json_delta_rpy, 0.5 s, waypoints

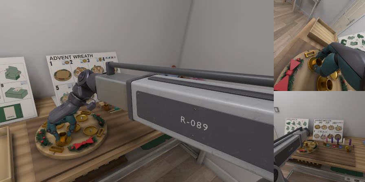R 634 233 69, 0 0 -100, 12 99 0, 22, tips 15 29 122, 24 66 123, 6 67 123, -8 30 73, -17 31 64. Base. Camera 126 279 493, 73 -53 -43, -54 -83 10

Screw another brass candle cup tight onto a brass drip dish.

{"arm": {"position": {"x": -1.7, "y": 1.1, "z": 0.0}, "rotation": {"roll": 0.6, "pitch": -0.2, "yaw": -57.9}, "grip": 0.08, "thumb": {"thumb_x": 1.8, "thumb_y": 10.9, "thumb_z": -3.5}, "index": {"index_x": -1.5, "index_y": -8.0, "index_z": -1.8}, "middle": {"middle_x": -0.2, "middle_y": -7.2, "middle_z": -2.4}, "ring": {"ring_x": 0.1, "ring_y": -1.6, "ring_z": -6.1}, "little": {"little_x": 1.2, "little_y": -0.8, "little_z": -5.6}}, "base": {"forward": -0.1, "left": 0.2, "turn_left": 0.0}}
